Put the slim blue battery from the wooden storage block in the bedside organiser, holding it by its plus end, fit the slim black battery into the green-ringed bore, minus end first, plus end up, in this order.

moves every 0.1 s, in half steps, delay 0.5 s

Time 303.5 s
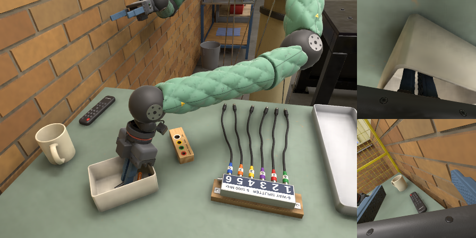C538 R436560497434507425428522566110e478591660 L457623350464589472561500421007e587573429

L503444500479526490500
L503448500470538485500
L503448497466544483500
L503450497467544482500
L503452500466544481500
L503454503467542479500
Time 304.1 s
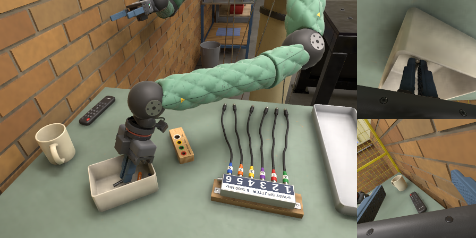C538 R436560497434507425428522566110e478591660 L456620350464589471559498419007e588571428

L507460507466542478500
L511468511467540476500
L519476515466542475500
L520480520466540475500
L523486522467538474500
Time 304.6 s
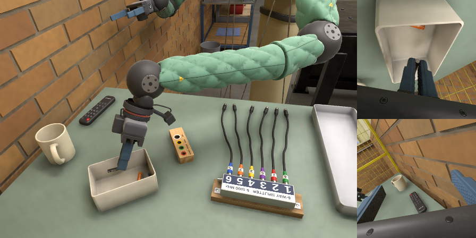C538 R436560497434507425428522566110e478591660 L457608349464584460525468409007e594564421

L523488525467538471500
L524488527466538469500
L524488527467536471500
L526490528467536468500
L526490528466534467500
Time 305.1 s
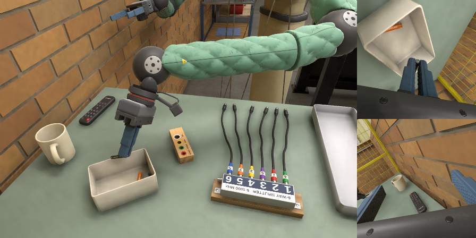C538 R436560497434507425428522566110e478591660 L460600352464577447477437426007e603556415

L526492528466532467500
L526496528467532465500
L526502528468532464500
L529506528467530462500
L529512531467528462500
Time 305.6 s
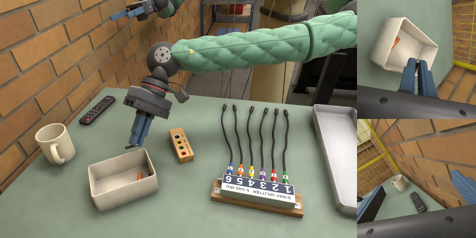C538 R436560497434507425428522566110e478591660 L466598358464569437437432462007e611548410

L530516532466528461500
L529520531468526461500
L529524534468526461500
L524520529473522465500
L522516524477516472500
